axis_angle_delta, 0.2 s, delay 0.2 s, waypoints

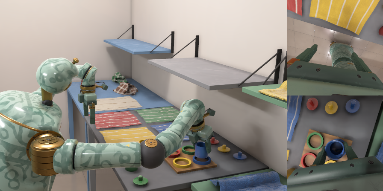R 779 -153 851, 40 22 -89, 43 -90 -3, 53. L 399 210 913, 0 0 -100, 0 -100 0, 110. Base. Camera 66 -1205 1408, 38 89 -26, 92 -39 1

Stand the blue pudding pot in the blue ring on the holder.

right position: 0.1 -0.1 -0.3; rotation: -0.99 0.07 -0.13 0.8; gripper: 5.0
left position: 0.0 0.0 0.0
base: 0.0 0.0 0.0
